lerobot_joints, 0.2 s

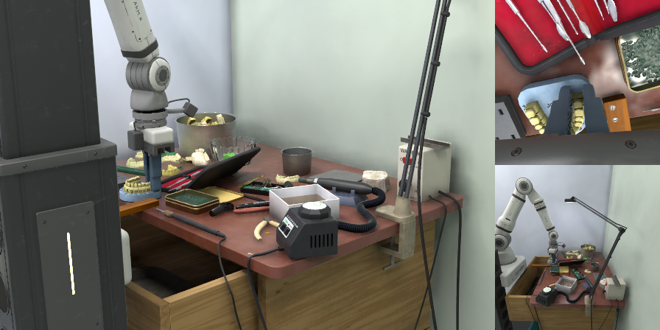R joints 70 23 135 1 22 -158, 185 -339 31, 0 1 -100, -100 4 0, 12. Torso joints 421. Base. Camera -1098 339 469, 78 -56 -27, -58 -81 -2
{"j1.pos": 69.9, "j2.pos": 23.1, "j3.pos": 135.2, "j4.pos": 0.8, "j5.pos": 22.2, "j6.pos": -158.4, "grip.pos": 11, "t1.pos": 420.7, "forward.pos": 0.0, "left.pos": 0.0, "turn_left.pos": 0.0}

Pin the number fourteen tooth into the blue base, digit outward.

{"j1.pos": 69.9, "j2.pos": 23.1, "j3.pos": 135.2, "j4.pos": 0.9, "j5.pos": 22.2, "j6.pos": -158.4, "grip.pos": 24, "t1.pos": 420.6, "forward.pos": 0.1, "left.pos": 0.0, "turn_left.pos": 0.0}
